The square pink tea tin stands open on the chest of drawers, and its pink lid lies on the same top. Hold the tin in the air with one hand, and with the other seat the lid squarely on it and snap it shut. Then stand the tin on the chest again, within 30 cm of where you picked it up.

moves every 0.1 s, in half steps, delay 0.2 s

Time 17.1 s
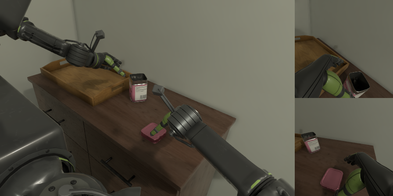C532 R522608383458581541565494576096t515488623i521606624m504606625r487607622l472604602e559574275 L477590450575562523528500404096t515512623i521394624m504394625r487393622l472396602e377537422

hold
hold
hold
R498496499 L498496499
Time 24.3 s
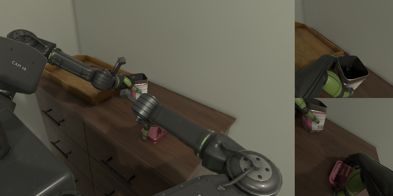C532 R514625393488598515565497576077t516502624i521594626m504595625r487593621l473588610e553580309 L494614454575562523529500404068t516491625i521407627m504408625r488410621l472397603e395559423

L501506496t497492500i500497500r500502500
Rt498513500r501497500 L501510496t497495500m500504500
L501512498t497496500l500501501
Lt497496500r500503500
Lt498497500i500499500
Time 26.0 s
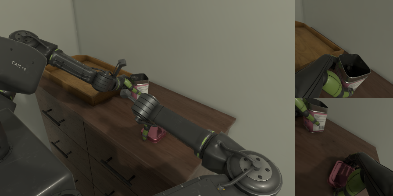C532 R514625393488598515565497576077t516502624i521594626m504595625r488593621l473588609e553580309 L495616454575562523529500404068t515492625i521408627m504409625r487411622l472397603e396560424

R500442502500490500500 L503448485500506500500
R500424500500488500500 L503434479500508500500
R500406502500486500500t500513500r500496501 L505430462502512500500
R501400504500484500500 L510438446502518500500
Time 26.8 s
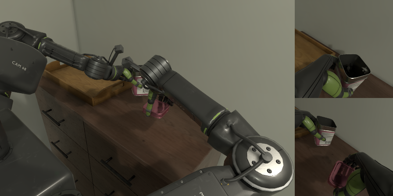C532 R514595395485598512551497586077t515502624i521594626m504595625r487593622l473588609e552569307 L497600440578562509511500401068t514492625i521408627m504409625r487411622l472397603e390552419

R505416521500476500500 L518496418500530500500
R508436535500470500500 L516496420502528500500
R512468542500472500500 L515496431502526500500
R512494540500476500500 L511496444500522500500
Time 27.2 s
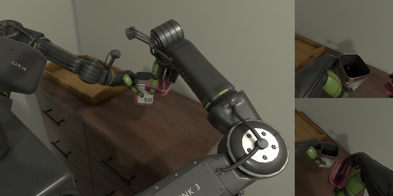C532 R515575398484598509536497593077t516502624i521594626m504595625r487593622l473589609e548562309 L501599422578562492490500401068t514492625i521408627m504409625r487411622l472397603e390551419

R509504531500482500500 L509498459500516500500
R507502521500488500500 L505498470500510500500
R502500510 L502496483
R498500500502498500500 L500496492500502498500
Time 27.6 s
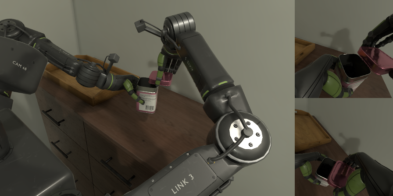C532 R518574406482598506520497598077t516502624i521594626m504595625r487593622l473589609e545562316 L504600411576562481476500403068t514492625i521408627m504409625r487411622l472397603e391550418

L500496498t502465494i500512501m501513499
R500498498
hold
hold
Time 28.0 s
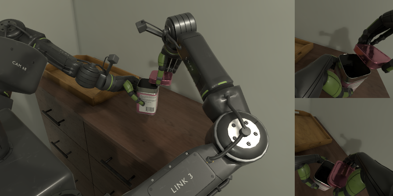C532 R518574407482598507518497598077t516502624i521594626m504595625r487593622l473589609e545563317 L504599409576561479474500403068t514492625i521408627m504409625r487411622l472397603e391550418

hold
L498498499
hold
L500498498
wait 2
R473500500505500497500t500522499i499489500m500494500r500496500
R449502504508500492500t500535496i499482500m500490500r500495500 Lt503465494m500513499
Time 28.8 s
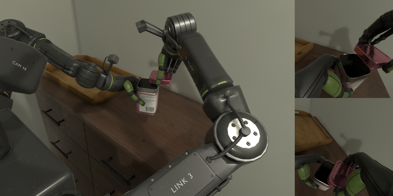C532 R518574407482598507518497598077t516502624i521594626m504595625r487593622l473589609e545563317 L504600410576561479474500403068t514492625i521408627m504409625r487411622l472397603e391550419

R446502505510500489500t501537495i499481500m500489500r500494500
R458502504508500492500t501538495i500480500m500488500l499501500
R476504502505500495500r501494500
R487506499i500479500
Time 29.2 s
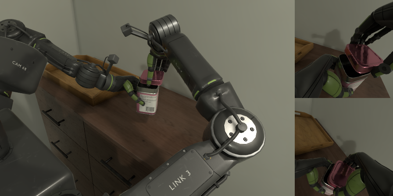C532 R509575409488599512518490598076t516503624i520594625m504594625r487593622l473589609e543562318 L504600410576561479474500403068t515491625i521408627m504409625r487411622l472397603e391550419

R495504497502500500500
Re499494496
hold
hold
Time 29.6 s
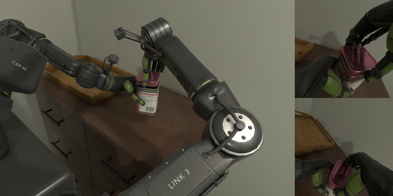C532 R506576409489598514518488598075t516503624i521594625m504594625r487592621l472590609e543562319 L504600410576561479474500403068t515491625i521408627m504409625r487411622l472397603e391550419

R500496498
hold
R497500497 L500496498
R495504495500498498500 L500492498
R497508495 L500488498
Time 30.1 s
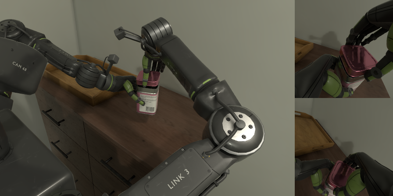C532 R506576409489598514518488598075t516503624i521594625m504594625r487592621l472590609e543561318 L504600410576561479474500403068t515491625i521408627m504409625r487411622l472397603e391550418

R497508497498498499500t500538494r501494500 L499490496
R500506498 L499492496
R504502501
R509500504499500504500
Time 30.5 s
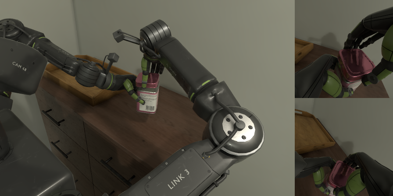C532 R506578409490599512517489598075t516503624i521594625m504594625r487592621l472590609e543561318 L504598409576561479474500403068t515491625i521408627m504409625r487411622l472397603e391550418

R509500504496500507500
R504500501494500510500 L500496498
R502502500496500507500 L498494499
R500504498497500505500 L498490499t501466493r501506500
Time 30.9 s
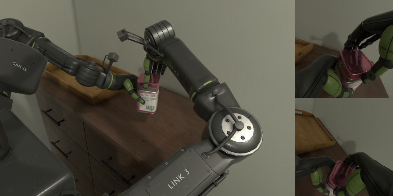C532 R507578410487599510517492598075t516503624i521594625m504594625r487592621l472590609e543562319 L504598410576561479474500403068t515491625i521408627m504409625r487411622l472397603e391549418

R497506495499500502500 L500488498
R497506495 L500488498
R497506495 L499488496
R497506497 L500488498
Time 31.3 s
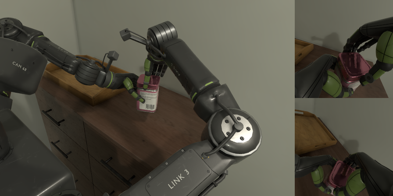C532 R507580410483598508517495598075t516503624i521594625m504594625r487593621l472590609e543563320 L504597410576561479474500403068t515491625i521408627m504409625r488411622l472397603e390549417

L500490498
R500498498t499537494m501489499 L500498498
hold
hold
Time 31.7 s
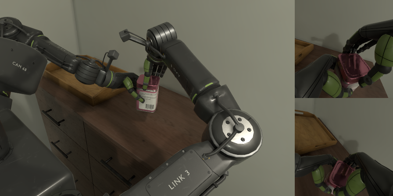C532 R507580409483598509517494598075t516503624i521594625m504594625r487593621l472590609e543564319 L504596410576561480474500403068t513491624i520408627m503409625r487411622l472397603e390548417

hold
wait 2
R500502498 L500492498
R498506499 L500488498e497506503
R498510499 L500484498e497510505
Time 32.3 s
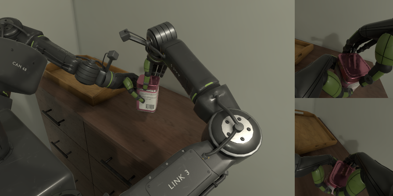C532 R507580409483598508517495598075t515503624i521594625m504594625r488593621l472590609e543564320 L504597410576561480474500403068t514491624i520408627m504409625r487411622l472397603e390549417

R498514499 L500482498t505466494i501512501r500506500e497508505
R498516499 L500480498e496502501
R497518497 L499480496e496498499
R495520497 L501478496t506465494i500514501m501512499r501505500e497496497
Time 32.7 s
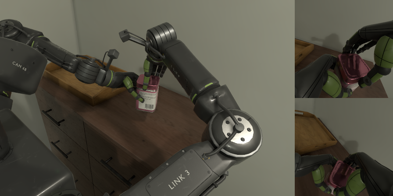C532 R507580410483598509517494598075t515503624i521594625m504594625r488593621l472590609e543564319 L504596410576562479474499403068t511491624i520408627m503408626r486410622l472397603e390550418

R496522499 L501476498
Rt502539494i500480500m500489500r500495500 L501476498
R495522497 Lt508462492i501515500m502517498
L501478496i501517499r502505500
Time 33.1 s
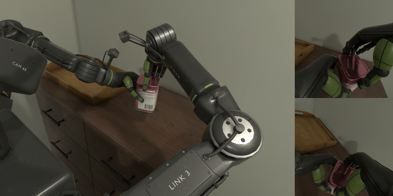C532 R507581410483598509518494598075t515503624i521594625m504594625r487593621l472590609e544564319 L503595410576562479475499403068t509491624i519408627m502408626r486409621l472397603e390551419

hold
hold
Lt510461492i501518500m502518498
hold
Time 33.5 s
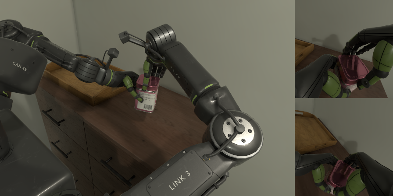C532 R506581410483598510518493598075t516504624i521594625m504594625r487593621l472590609e544564319 L503595410576562479475499403067t507491624i519408626m503408626r487409621l472397603e390550418

hold
hold
hold
hold
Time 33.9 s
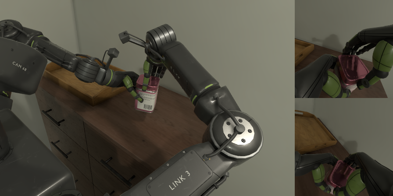C532 R506581410483598510518493598075t516504624i521594625m504594625r487593621l472590609e544564319 L503595410576562479475499403067t507491624i519409626m503408626r487409621l472397603e390550418

R498514499t500527498i500486501m500492500r501496500 L501484496
R498508499t500508500i500496500m500498500r500499500 L501490496
R500504498t500499500i500501500m500501500r500501500l500501500 L501494496
R500500498t500497500i500503500m500503500r500504500l500503499 L500498498
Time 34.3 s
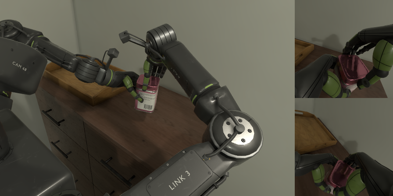C532 R507581410483598509518494598076t516503624i521594625m504594625r487593621l472590609e544564319 L504595410576561479475499403067t508491624i519409626m503408626r487409621l472397603e390551419

Rt500494499i500505500m500505500r500505500l500506498 L500498498
R501496496500500502500t500483498i500509500m500513501r500514500l500513494 L498500499500500502500t504460491
R507494496502500510500t499486498i500506500m500510500r500511500 L498498499
R518490496502502518500t499492499m500506500 L498494499t501460491
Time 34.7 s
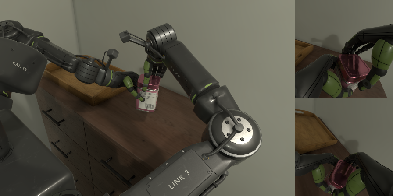C532 R507581410483598508517495598085t516498624i521599625m504599625r487597621l472594608e543564320 L504595410577561479474500403067t513491625i520408626m504409626r488410621l472397603e390551419

R528488496504502526500i500502500l500503498 L496490501500502500500
R530486495506502534500m500499500 L495486503500504500500
R528488496507502537500l500501499 L493482504500504500500
R520490497507504537500 L491478504502504500500
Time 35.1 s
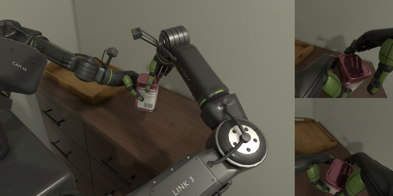C532 R510579409469594511519495598096t515487622i521605624m504607625r487607621l472603603e546567318 L503594410576561479473500404067t510491624i520409626m504409626r488410621l472397603e389551418

R514494499507506537500 L489476507500506500500
R510498500507506537500 L488474509500506500500
R508500500507504537500 L488472509500506500500
R506500501507504537500 L488472509500506500500t502461491
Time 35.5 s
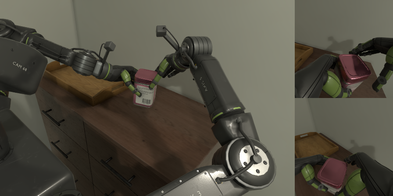C532 R514577409444581517523496597096t515487622i521604625m504606625r487607621l473601604e550575314 L501590412575561476469500405067t510491624i520409626m504409626r488410621l472397603e385550417

R506500501509506537500 L487470507500506500500
R506500501509506537500 L487472507500506500500
R504502499509506537500 L488472509502506500500
R498504500509504537500 L490474509502506500500
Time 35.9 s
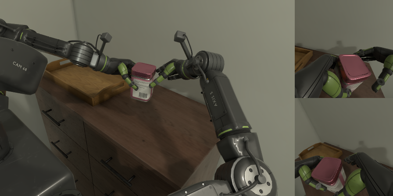C532 R515577410425562523528497596096t515487622i521604625m504606625r487607621l473601604e553585311 L499585414574561472465500406067t509491624i520409626m504409626r488409621l472397603e380549416

R492506502510504535500 L488472509500504500500
R486508503510506535500 L488472509500504500500
R481508505511506537500 L487472507500506500500
R477508507511506537500 L489472507500506500500
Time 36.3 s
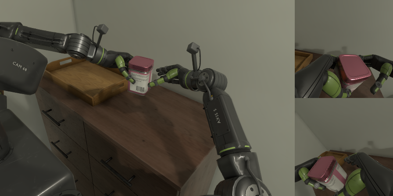C532 R514578411413538530532498595096t515487622i521604625m504606625r487607621l473601604e554595308 L496579416573562470462500408067t508491624i520409626m504409626r488409621l472397603e376549415

R477510507513504536500 L488472509500506500500
R477510507513504536500 L488472509500506500500
R479508507509504531500 L489474507500506500500
R482506504508504525500 L491478504
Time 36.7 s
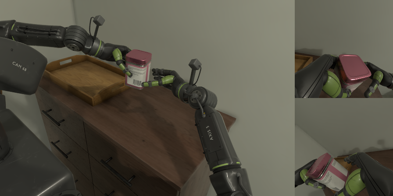C532 R510579413407511535536499593096t515487622i521604625m504606625r487607621l473601604e553607306 L494574418571562466458500409067t508491624i520409626m504409626r488409621l472397603e373549414

R488504503507504519500 L493484504500502500500
R492502500505502513500e496514499 L496488501500502500500
R496498499e498504500
L500496498
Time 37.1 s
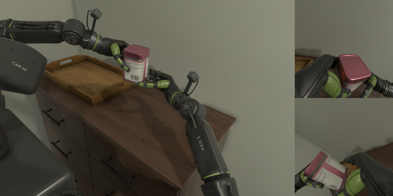C532 R507580415408493538538500592096t515487622i521604625m504606625r487607621l473601604e551615306 L492570420570562464455499411067t508491624i520409626m504409626r488409621l472397603e371550414

hold
hold
hold
hold
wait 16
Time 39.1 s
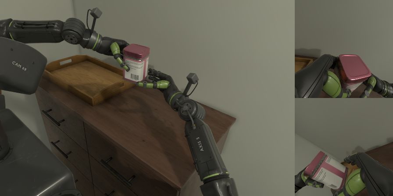C532 R506580415408492538538500592096t515487622i521604625m504606625r487607621l472603603e551616306 L492570420570562464455499411067t508491624i520409626m504409626r488409621l472397603e371550414

hold
hold
hold
hold
hold
hold
hold
hold
hold
hold
hold
hold
hold
hold
hold
Lt505461491r501505500
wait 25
Lt506461492
hold
hold
hold
hold
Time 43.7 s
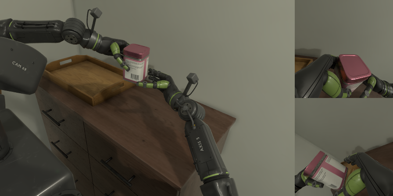C532 R506580415408492538538500592096t515487622i521604625m504606625r487607621l472603603e551616306 L492570420570562464455499411067t509491624i521409626m504409626r488409621l472397603e371550414

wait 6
Lt503461491
hold
hold
hold
hold
hold
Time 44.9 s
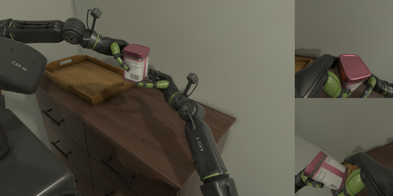C532 R506580415408492538538500592096t515487622i521604625m504606625r487607621l472603603e551616306 L492570420570562464455499411067t509491624i521409626m504409626r488409621l472397603e371550414

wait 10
R491500504t500506502i500497501m500499500r501494500l500498501 L500498498494500493500
R480500511t500511503m500498501 L498498499491500488500
R471500515t500505501i500497500m500494500 L498498500491500490500
R470500513t500506501m500498500 L498498499495500495500
R474500510t500509502i500498501m500498501
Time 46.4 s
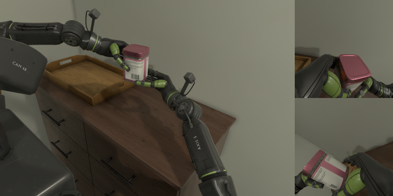C532 R504580417408492538538500592094t515494625i521601626m504605625r488602621l473599605e550616307 L492570420573556462455498411067t509491624i521409626m504409626r488409621l472397603e370552414

R479498507t500498500i500503499m500499500
R484498504i500503499m500498500
R490498500t500494498
R494498499t500496499
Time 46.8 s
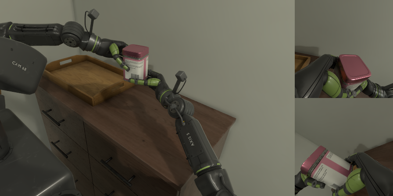C532 R499581420408492538538500592089t515497625i521599626m504602626r488601621l473599605e549614311 L492570420574555461455497411067t508491624i521409626m504409626r488409621l472397603e369553415

Rt500499500
L500496498
Lt506461492
hold
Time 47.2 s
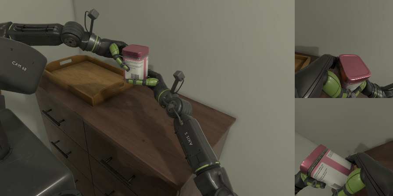C532 R497581420408491538538500592094t515491624i521600626m504601625r488601621l473599605e549614311 L492570420574555461455497411067t508491624i521409626m504409626r488409621l472397603e369553415

Rt500501500
R501496496t500502500 L501496496
hold
Rt500500499
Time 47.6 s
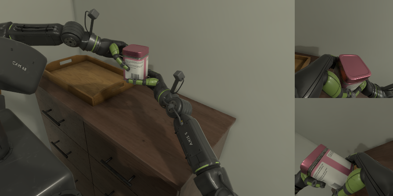C532 R497581420408491538538500592093t515493624i521600626m504601625r488601621l473599605e549614311 L492570420574555461455497411067t509491624i521409626m504409626r488409621l472397603e369553415

R499498496t500499500 L499496496
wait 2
Rt500506500i500496500m500495500r500494500l500495502
Rt500505500
Rt500504500m500495500r500494500l500495502
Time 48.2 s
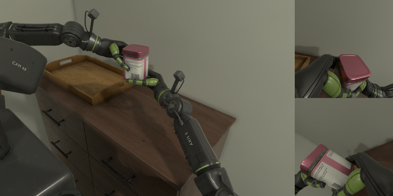C532 R497581420408491538538500592093t515493624i521600626m504601625r488601621l473600605e549613311 L492570420574555461455497411067t509491624i521409626m504409626r488409621l472397603e369553415

Rt500504500i500497500m500495500r500494500l499494502
Rt500505500m500495500r500494500l499494501
Ri500497500m500495500r500494500l499496500
Rt500504500i500497500m500495500r500494500l499501499
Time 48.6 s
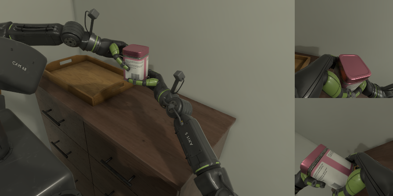C532 R498581420408491538538500592082t515498624i521596626m504595625r488594621l473589609e549613311 L492570420574555461455497411067t509491624i521409626m504409626r488409621l472397603e369553415

Rt500499500m500495500r500494500l499503498
Ri500497500m500495500r500495500l499504498
Rm500499500r500495500l499503498
Ri500497500m500501500r500495500l499508498
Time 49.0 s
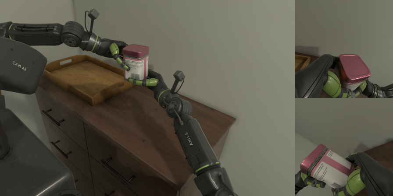C532 R497581420408491538538500592073t515502624i521592626m504589625r488586621l473582611e549613311 L492570420574555461455497411067t509491624i521409626m504409626r488409621l472397603e369553415

Rr500495500
Ri500497500r499495500 Lt503461491
Rr499495500
Ri500497500r500495500
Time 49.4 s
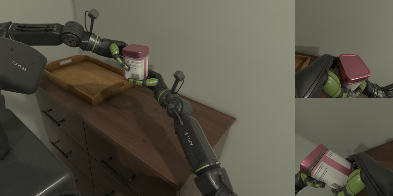C532 R498581420408491538538500592073t515500624i521589626m504589625r488580621l473588610e549613311 L492570420574555461455497411067t509491624i521409626m504409626r488409621l472397603e369553415

Rt500513501i500496500m500497500r500507500
Rt501526499i500489500m500493499l500499500
Rt502537496i500483499m500490499
Rt502534496i500482499m500490499l500498500
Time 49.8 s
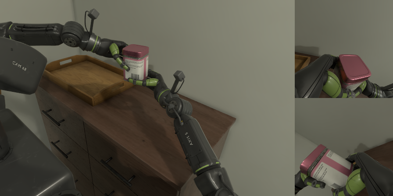C532 R498581420408491538538500592072t515501625i521588626m504589625r487576621l472590609e549613311 L492570420574555461455497411067t508491624i521409626m504409626r488409621l472397603e369553415

Rt502534495i500480498m501488498r500499500l500498501
Ri499479498l500497501
hold
Rl501500500 Lt505461491
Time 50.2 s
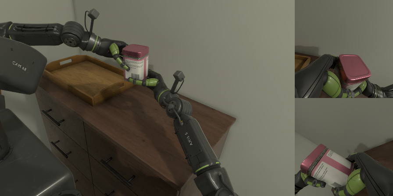C532 R497581420408492538538500592068t515506625i521588626m504588625r487584621l472588609e550613311 L492570420574555461455497411067t508491624i521409626m504409626r488409621l472397603e369553415

Rr500491501l497498500
Rr498491501l498487502
Rr498488499
Rr500487497l499487501
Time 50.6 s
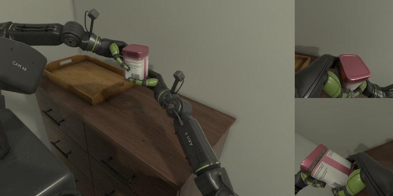C532 R497581420408492538538500592067t515505625i521588626m504588625r487578622l471585610e550613311 L492570420574555461455497411067t508491624i521409626m504408626r488409621l472397603e369553415

Rr501488497l500487500
Rr501490498l501487499
Rr501491498l502489499
Rr501491498l502493498 Lt506461492
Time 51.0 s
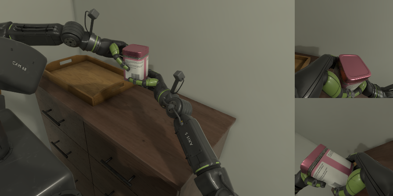C532 R497581420408492538538500592067t515505625i521588626m504588625r487563619l470567612e550613311 L492570420574555461455497411067t508491624i521409626m504408626r488409621l472397603e369553415

hold
hold
L497498497t504470496i499513500m500514499r500504501
Lt501490500i500504500m500505500r500501500
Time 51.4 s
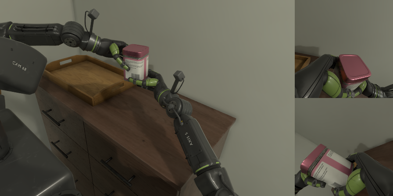C532 R497581420408492538538500592067t515505625i521588626m504588625r488554617l472558610e550613311 L492570420574555461455497411067t509491624i521409626m504408626r488409621l472397603e369553415

Lt500501500i500499500m500499500r500499500
Lt500503499i500497500m500497500r500497500
Lt500505499i500497501m500495500r500495500
Lt503522498i500489498m500487499r500484500l500499500
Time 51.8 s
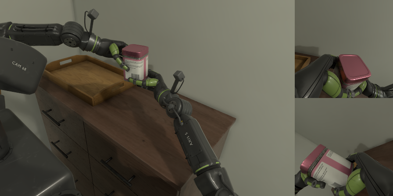C532 R497581420408492538538500592067t514506625i521588626m504588625r488553617l472558610e550613311 L492570420574555461455497411071t508493624i521407626m504407626r488408621l472397603e369553415

Lt505521498i500490498m500487499r500487500l500499499
Lt506514499m500492499r499492500
L500498498t504503500m500498500l500498499
L496490499t502499501i500499500
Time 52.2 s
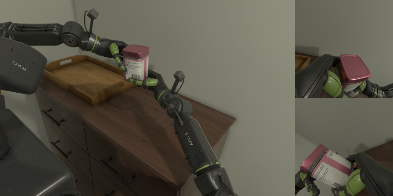C532 R498581420408491538538500592067t514506625i521588625m504588625r488553617l472558610e549614311 L492570420574555461455497411096t512512622i521396624m504394625r488393622l472398604e369553415

L490474500503496503500i500499500
L484454502508494508500e500486490
L480436503511492512500
L485422499509492510500
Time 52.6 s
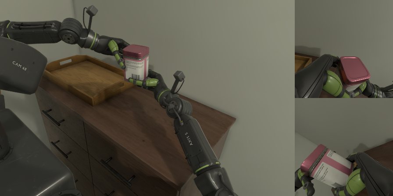C532 R498581420408491538538500592067t514506625i521588625m504588625r488553617l472558610e549614311 L491567420574557463456497410096t515513623i521394624m504393625r487393622l472396602e368552414

L496408493508494508500
L510414473
L523434447
L525462432
